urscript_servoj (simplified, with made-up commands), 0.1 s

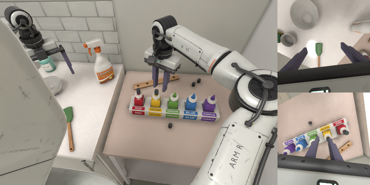R joints 115 31 -107 75 -69 92 72, 543 -205 1064, 0 0 -100, 52 86 0, 35. L joints 110 38 -93 73 -78 104 -104, 537 262 1098, 0 0 -100, 64 -77 0, 128. Torso joints 370. Base. Camera 98 -192 1538, 64 12 -76, 12 -99 -6
right: servoj([2.0003, 0.5471, -1.8664, 1.3027, -1.2065, 1.6077, 1.2524])
right: rq_move(185)
left: servoj([1.9202, 0.6650, -1.6192, 1.2769, -1.3547, 1.8106, -1.8111])
left: rq_move(0)
set_torso([0.370])
set_base([0.000, 0.000, 0.0000])

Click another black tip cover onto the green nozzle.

right: servoj([2.0685, 0.6971, -1.8907, 1.5029, -1.1976, 1.6128, 1.2974])
left: servoj([1.9200, 0.6646, -1.6194, 1.2760, -1.3551, 1.8105, -1.8117])
